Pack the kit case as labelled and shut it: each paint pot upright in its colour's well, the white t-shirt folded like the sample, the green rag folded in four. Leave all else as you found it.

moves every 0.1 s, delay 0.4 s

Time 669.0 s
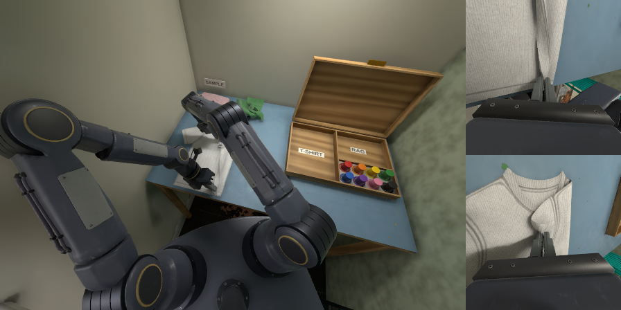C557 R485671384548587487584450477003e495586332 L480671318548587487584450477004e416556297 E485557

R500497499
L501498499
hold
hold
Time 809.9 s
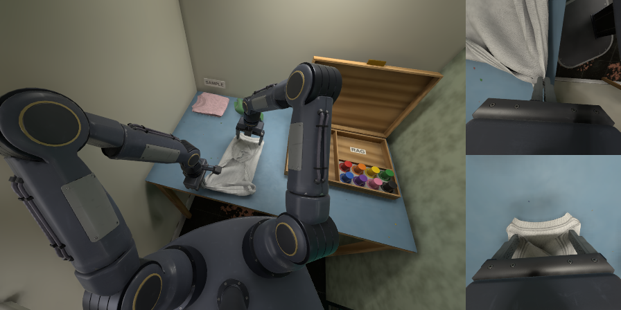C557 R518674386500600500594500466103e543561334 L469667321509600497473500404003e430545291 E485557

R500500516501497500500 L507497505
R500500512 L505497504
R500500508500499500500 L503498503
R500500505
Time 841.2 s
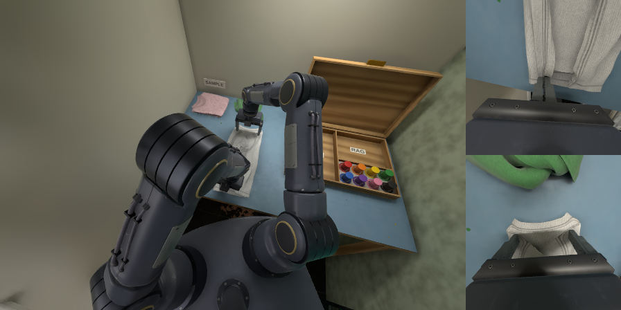C557 R518674398500600500596500473103e542569339 L487671319477597507594524474003e483547279 E485557

L506498497
L506499497
L507498497
L508492497500501498500
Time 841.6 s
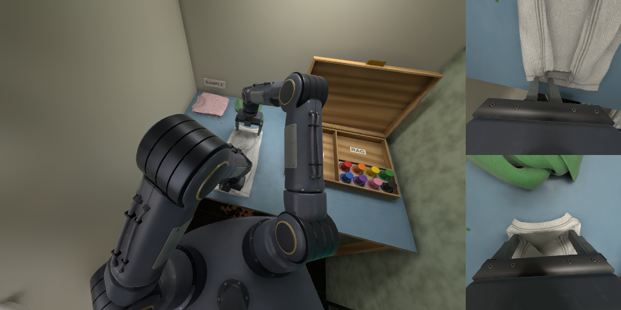C557 R518674398500600500596500473103e542569339 L489670319477597506594524474027e484547278 E485557

L508485498499504496504
L502479499498507493500
R500499499 L496477500497509492500
R499496499 L493484500498512494500
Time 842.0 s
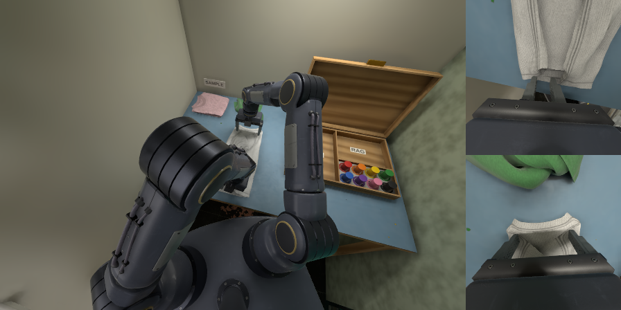C557 R518674398500600500596500473103e542569339 L492670318477597506594524474027e485547277 E485557

R500490499500499500497 L493491500499515496505
R500481499 L493496500499516497500
R499473498501500500492 L492498500499516497500
R499469492501498500494 L491499500499516497500
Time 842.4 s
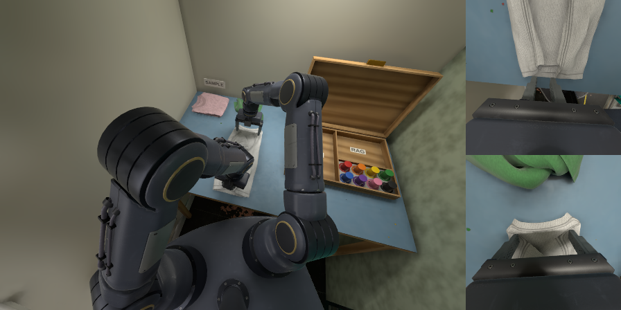C557 R518674398500600500596500473103e542569339 L493662318486599505592515465027e475541276 E485557

R500470484501494500494 L490499500499516497500
R501477476501489500500 L490499500500516497503
R502486469501485500492 L491499499500516497500
R502491465501483500492 L491499500499516497500
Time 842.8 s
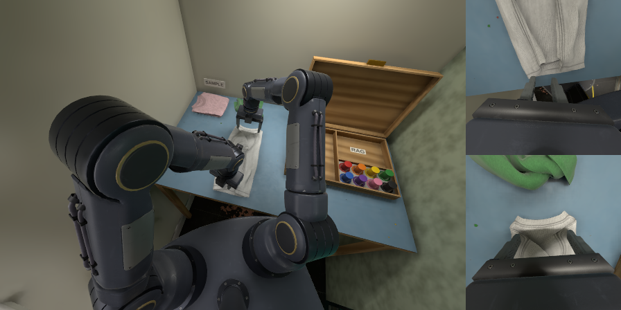C557 R518667398500600500596500474095e542565337 L490659318493600506582509444032e465538277 E485557

R502492464501483500492 L491499500499516497500
R502493464501483500500 L490499500499516496500
R501493464501483500500 L491500500499516496500
R501492464501483500492 L493501500500516497500
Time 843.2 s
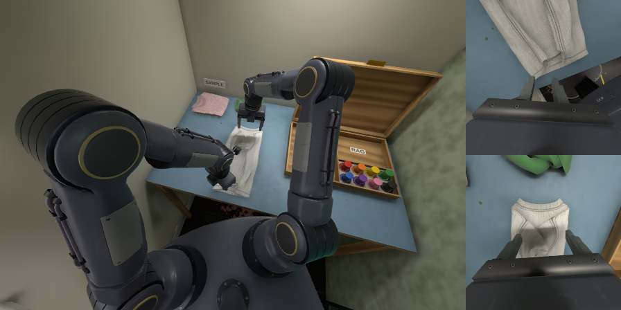C557 R519657387499600502600501492087e548552326 L486659319499600506565505424035e454538280 E485557

R502492463502483500492 L495502499500516497500
R502493464502484500500 L497503498500516498500
R502493463501483500500 L498504499500517499503
R500495464501483500492 L500504498500516499500
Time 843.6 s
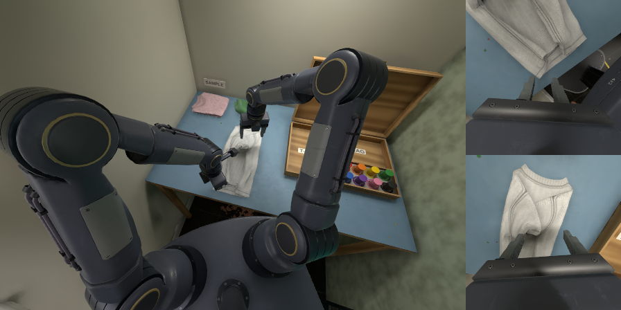C557 R520654372498600504598501518079e553544317 L482659319506600504544501410035e445538283 E485557

R499497466501484500500 L501505498500516499500
R496499467501483500492 L501506498500516499500
R494502470500483501500 L502506498500516499500
R493504471500483501492 L502506498500516499500
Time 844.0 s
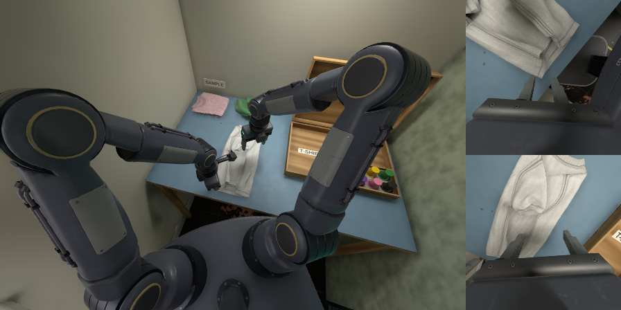C557 R521652358497600506592500539081e557540309 L481660319509600502524500403035e441540285 E485557

R492505471500483501500 L502506498500516499500
R491505472501483501500 L502506498500514499500
R492505471501484501492 L502505498500512499500
R492505471500484501500 L501503499500509499500
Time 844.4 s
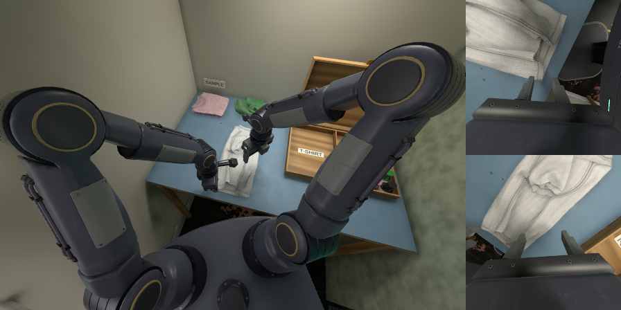C557 R519652343495600506578500563073e560536301 L482663318511599499497499400038e438543290 E485557

R492505471500483501500 L501501499500506499500
R492505472501483501492e502501499
R492506471501483501492 L500500499
R492507474501484501500
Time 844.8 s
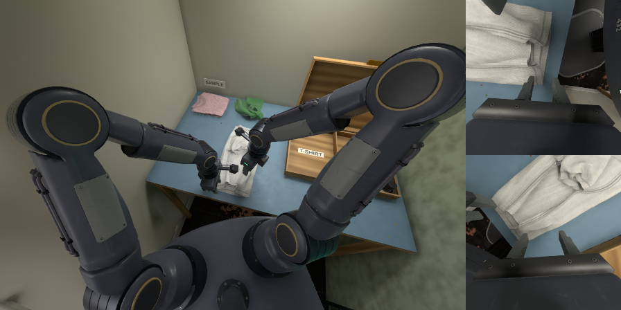C557 R516654331492599506559500580064e560535298 L483666318512599497477499403038e436546293 E485557

R492509478500485501500
R493516482500491500500
R494522486500497500492
R496518492
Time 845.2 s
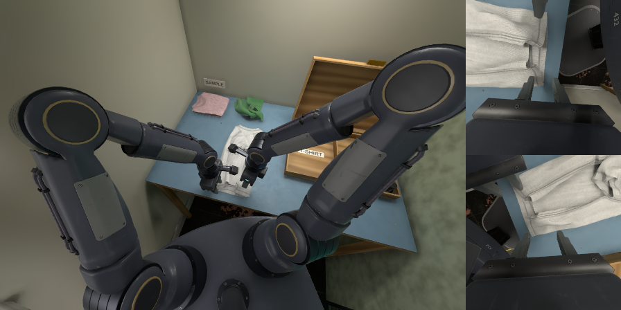C557 R512657319489599505537500593055e560535298 L483666318512599496474500404038e436546294 E485557

R498512495
R499505498
hold
hold
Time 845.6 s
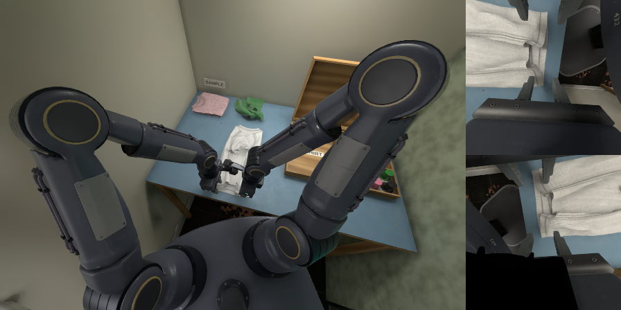C557 R509664313488599503526500596040e551537305 L483666318512599496474500403038e436546294 E485557

R500500499500500500497
R500500499500500500497
hold
hold
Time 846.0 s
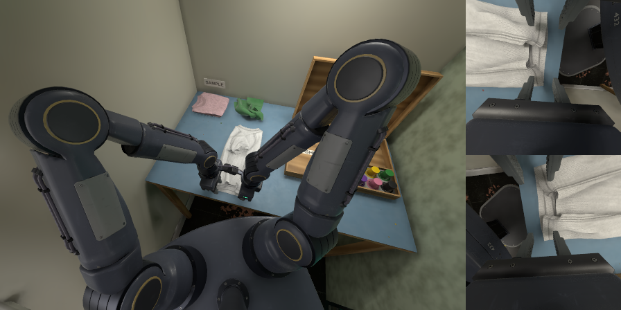C557 R509666312488599503527500596040e549537307 L483666318512599496474500403038e436546294 E485557

R499499499500500500497
hold
hold
hold
R501502500 L500502500
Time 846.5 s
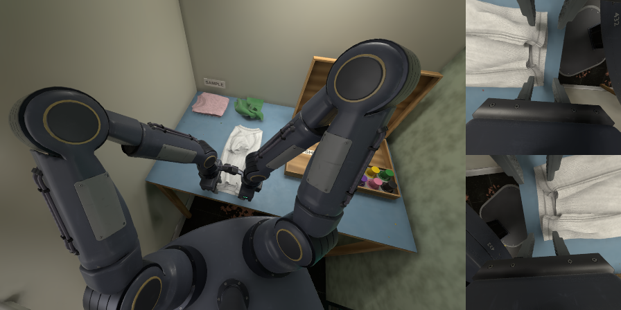C557 R509666312488599503527500596037e549537307 L483666318512599496474500403038e436546294 E485557

R502505500 L499505501
R503509500 L498509502
R504512500 L498512504501500500500
R504510500 L499511503
R502506499 L499507502
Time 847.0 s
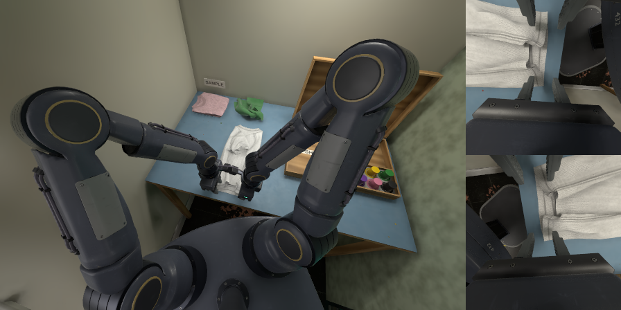C557 R509667312488599503527500596037e548538308 L483667318512599496474499403038e436547295 E485557

R501503499
hold
hold
hold
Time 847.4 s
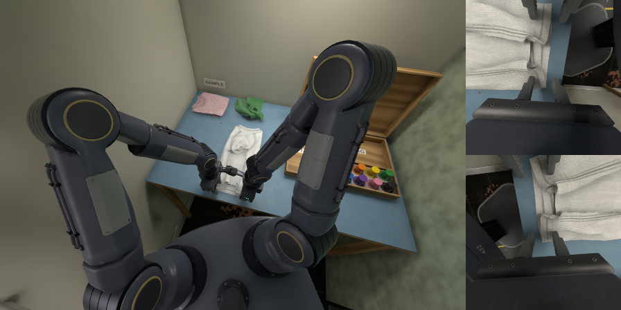C557 R511671313488599503527500596037e543539310 L483671320512599497474500403038e437549297 E485557

hold
L500500499
R500500499 L500501499
R500501499 L500502499
R500502499 L500502499
R499502499 L501502499
R499502499 L501502499
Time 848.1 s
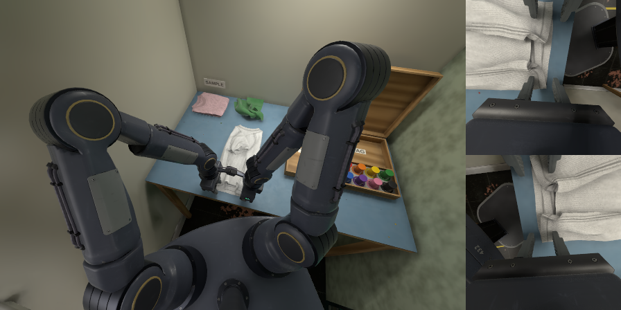C557 R511672313488599503527500596037e541539310 L482672320512599497474500403038e437549298 E485557

L500502499
R500501499 L500502499
R500502499 L500502499
R500502499 L500503499
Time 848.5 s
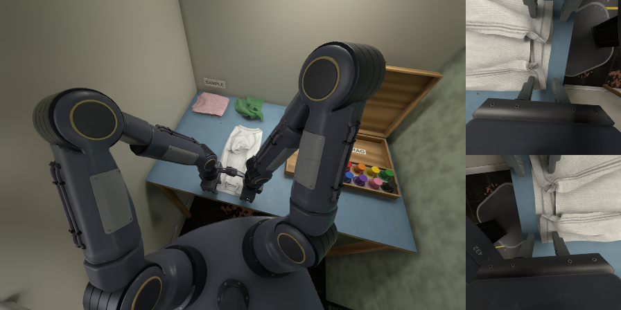C557 R511673313488599503527500596037e539539311 L483673320512599497474500403038e438550298 E485557

R499502500500500500493 L500502499500500500493
R500501501 L500502500
R500500501501500500492 L501502501499500501492
R501500502 L501502502499500501492
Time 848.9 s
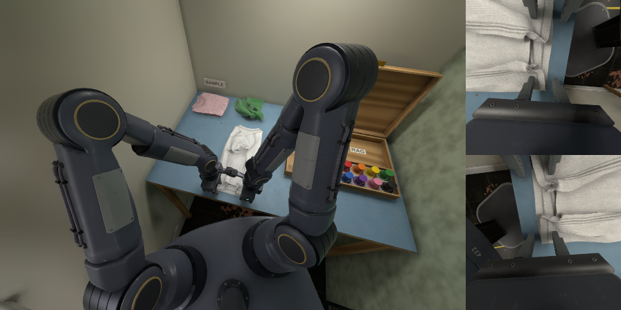C557 R511674313488599503527500596037e536539311 L483674320512599497474500403037e439550299 E485557

R501500502500500500492 L500502501500500500492
R501500502500500500492 L500502501500500500492
R501500502500500500492 L500502501499500500492
R500500502500499500492 L500502501499500500493
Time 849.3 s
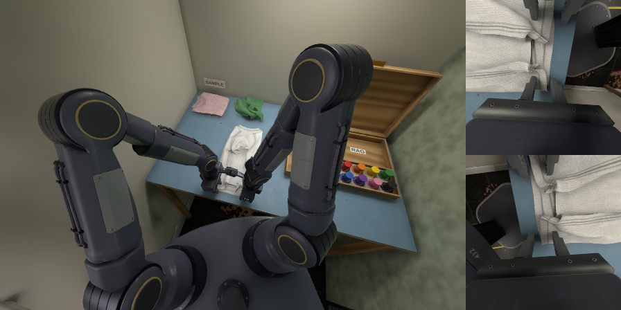C557 R511674313488599504527500596033e535539311 L483674321512599497474500403029e439551299 E485557

R500501502500500500493 L500503501499500500494
R501501502500500500495 L500502501
R501501502500500500496 L500502501500500500497
R501501502500500500497 L501503502
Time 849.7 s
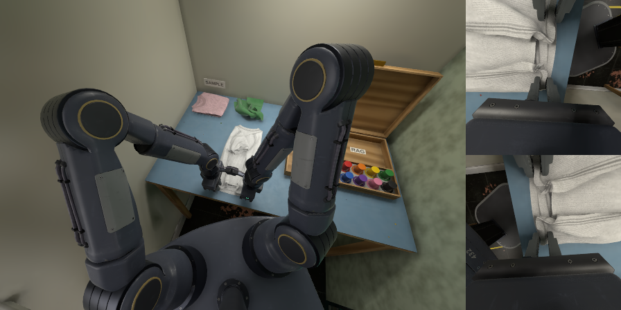C557 R511674314488599504527500596017e536540311 L483674322512599498474501403014e439551299 E485557

R501501502 L501502502500500500497
R500501502
R500501501500500500497
hold
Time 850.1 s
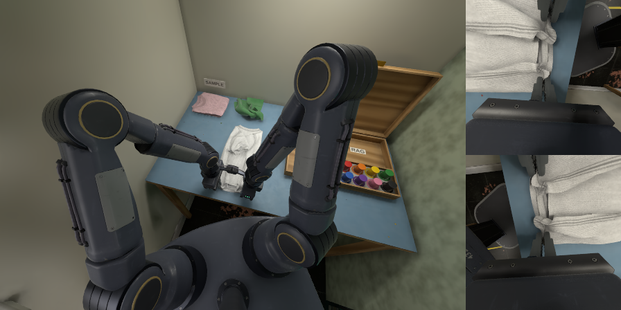C557 R511674316488599504526500596003e539540313 L484674323512599497474500404004e439552300 E485557

hold
hold
R501495502 L500496501
R501488503 L501489502
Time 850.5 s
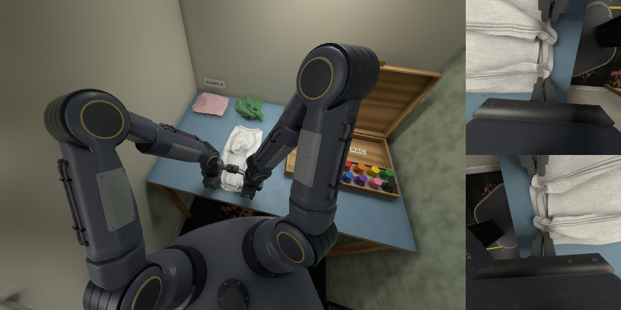C557 R511674316488599504526500596003e539541313 L484674324512599497474500403004e439552300 E485557

R501484504 L502484503
R501482504 L501482504
R502480506 L501480507
R503479508 L502479509
R503478511 L503478511
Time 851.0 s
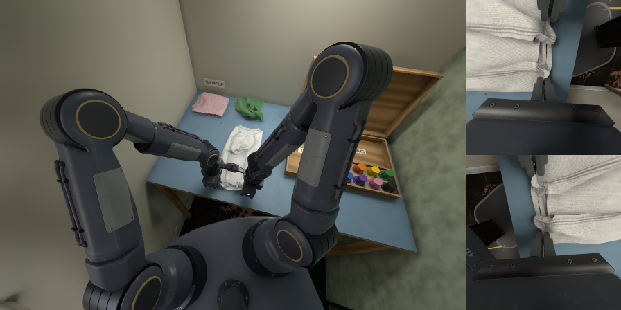C557 R512672317488599504526500596003e546540312 L484672324512599497474500403004e438551299 E485557

R503477514499500500500 L504477513
R504477515 L504477516502500500500
R505477518498500500500 L504477518502500499500
R506478521 L505478521502500499500
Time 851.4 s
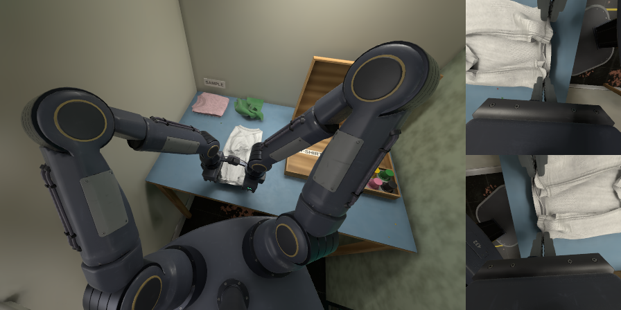C557 R513664320488599504526500596003e557538306 L485664327512599497474500403004e435548296 E485557

R506478524498500501500 L506479525503499499500
R507480526 L507480526
R508482528498499500500 L507482528503500500500
R508484531498499500500 L508485531503500499500
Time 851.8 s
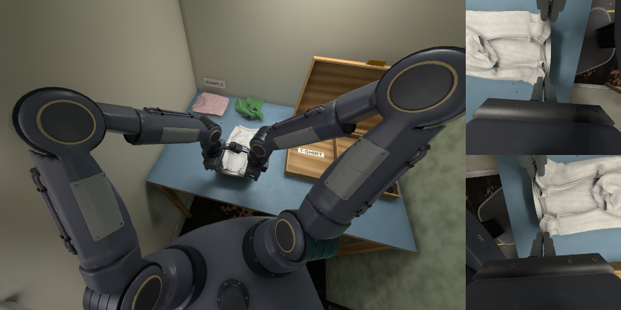C557 R515653328488599502526502596003e566536297 L487653335512599499474502404004e434547294 E485557

R509486533 L508486533503500499500
R509489533499500500500 L508489534503500499500
R509492533498500500500 L509492534504500499500
R509496534498500501500 L509496534
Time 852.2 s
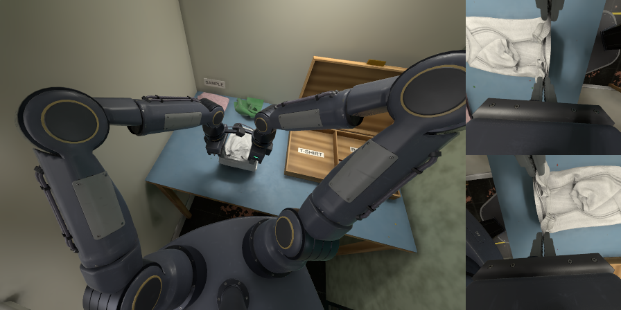C557 R517645338487599499526504597003e567537296 L489645346513599502474506403004e435548295 E485557

R509499534498500501500 L508499534503499500500
R509502534 L508503534504499499500
R508504530499500500500 L507504531
R505503518 L504503519502500499500
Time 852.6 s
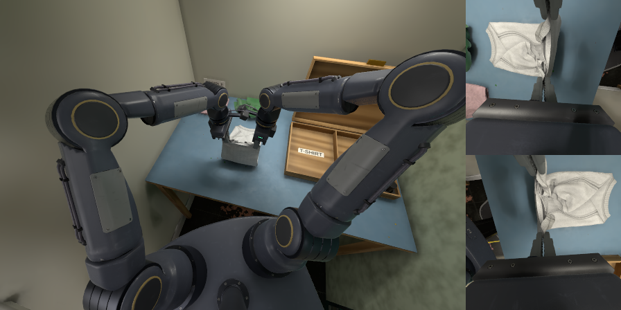C557 R522640355487599496525508596003e568541304 L494640363515599507475510404004e440555303 E485557

R502501505
hold
hold
hold
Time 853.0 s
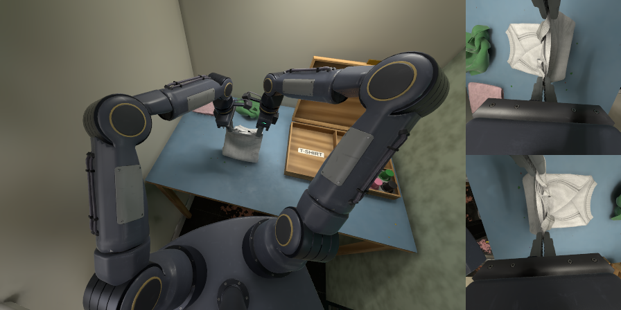C557 R525641368486599493525510596003e568545312 L497642375515598510475513404004e445561308 E485557

hold
R499499499
hold
hold
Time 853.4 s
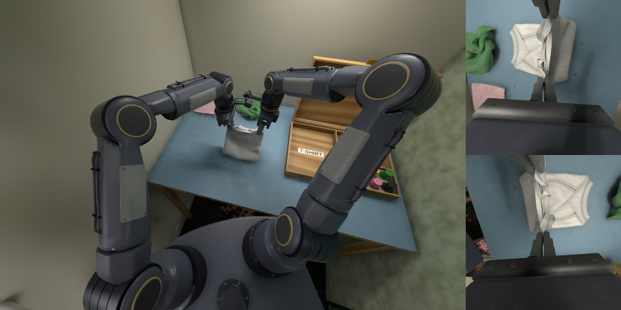C557 R526642369486599494525510596003e568546313 L497642377516598511476515404004e445562308 E485557

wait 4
R502504511499500500500 L502504512502500500500
R505510523498500500500 L505509524503500500500
R507515528498500501500 L507515528503499500500
R507515525498499501500 L506515525503499499500
R506516521 L505516521503500499500
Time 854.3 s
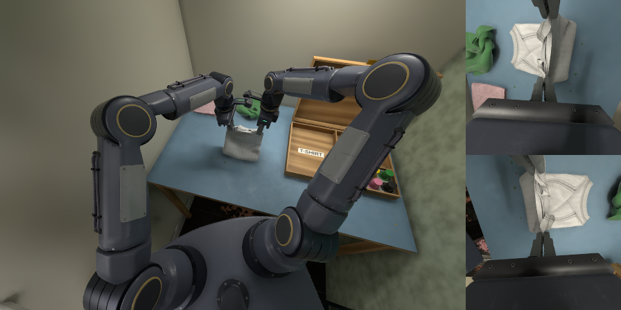C557 R526642370486599493525510596003e568547314 L497642377516598511476515404004e446563310 E485557

R505517519499500500500 L504517519503500499500
R505519517499500500500 L504519517503500499500
R504519515499500500500 L504519515503500499500
R503519511499500500500 L503519512
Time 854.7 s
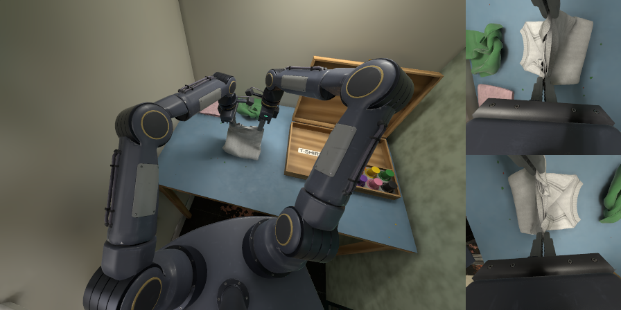C557 R529647380484598490524514596003e567554322 L500648388516598514476518404004e451572314 E485557

R502518509499500500500 L502518509502499500500
R502517507499500500500 L501517507502499500500
R501516505 L501515505502500499500
R500514503 L500515503
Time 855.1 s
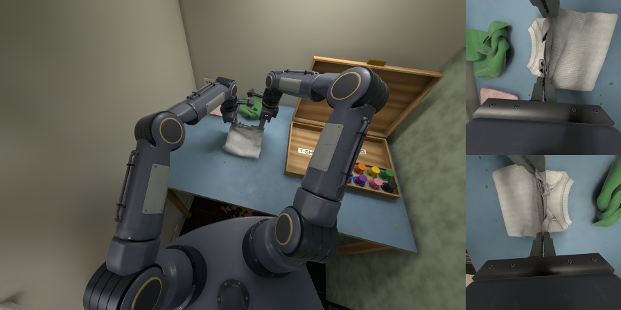C557 R531656388484598488524516596003e566562330 L502656396517597517476521405004e455582318 E485557

R500513502 L500513502
R500507501 L499507500
hold
L499499499
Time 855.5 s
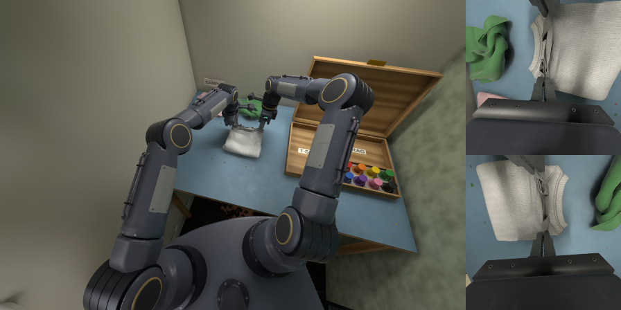C557 R532663391484598486524517596003e566569334 L503664399517597520477523406004e457589320 E485557

hold
hold
hold
R500499501500500500510 L500499501501500500510
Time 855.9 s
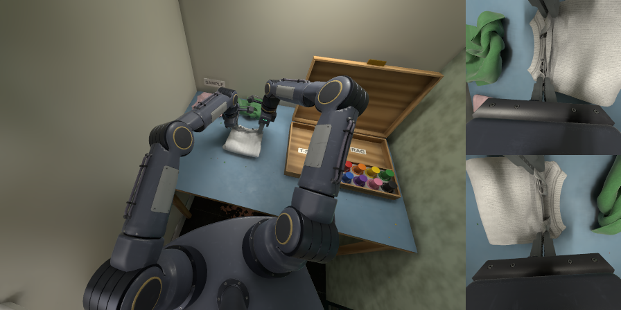C557 R532667392484598487524517596003e565571336 L503667400518596520477524406004e458591320 E485557

R501499502500500500515 L500499502501500500514
R501499503 L501499503
R501499503500500500519 L501499503500500500518
R500500503 L500500503
R500501502 L500501501
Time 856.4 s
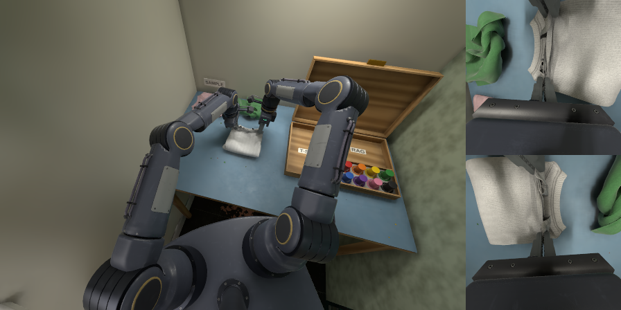C557 R532667393484598487524517596003e565572336 L503667401518596520477524406004e458592321 E485557

R500502503502500500500 L501500502503499499500
R501503504504500499500 L501500504506499498500
R502504507505501498500 L501501507509499498500
R502504510506501498500 L501501509510499498500
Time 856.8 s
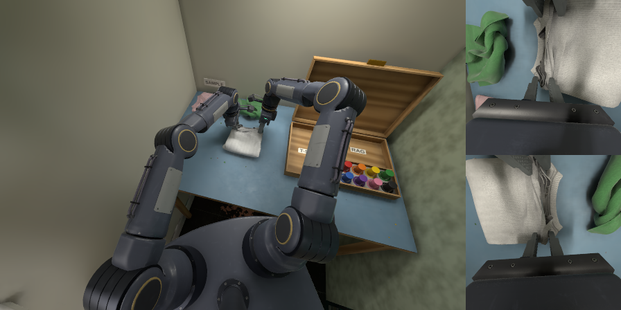C557 R533667394484598487524517596022e565573337 L503668402518596520477524406022e460595321 E485557

R503503511 L502501510507499498500
R503501510 L502500511
R502500509501500500500 L503500509
R501499506 L502499506
